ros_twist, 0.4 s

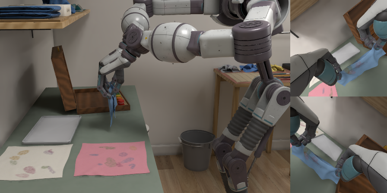R 715 106 172, 0 -1 -100, 100 8 0, 0, tips 22 52 151, 29 71 154, 6 68 153. L 712 291 173, 1 0 -100, -100 9 -1, 0, tips 22 -53 150, 29 -71 153, 6 -67 152. Base. Camera 712 1601 553, -10 -95 -29, -99 11 0

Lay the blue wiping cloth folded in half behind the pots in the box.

right_twist: {linear: {x: 0.010, y: -0.144, z: 0.016}, angular: {x: 0.02, y: -0.01, z: 0.06}}
right_gripper: {position: 0.000}
right_thumb: {thumb_x: 0.000, thumb_y: 0.000, thumb_z: 0.000}
right_index: {index_x: 0.000, index_y: 0.000, index_z: 0.000}
right_middle: {middle_x: 0.000, middle_y: 0.000, middle_z: 0.000}
left_twist: {linear: {x: -0.004, y: -0.149, z: 0.017}, angular: {x: 0.00, y: -0.01, z: 0.04}}
left_gripper: {position: 0.000}
left_thumb: {thumb_x: 0.000, thumb_y: 0.000, thumb_z: 0.000}
left_index: {index_x: 0.000, index_y: 0.000, index_z: 0.000}
left_middle: {middle_x: 0.000, middle_y: 0.000, middle_z: 0.000}
cmd_vel: {linear: {x: 0.000, y: 0.000}, angular: {z: 0.000}}
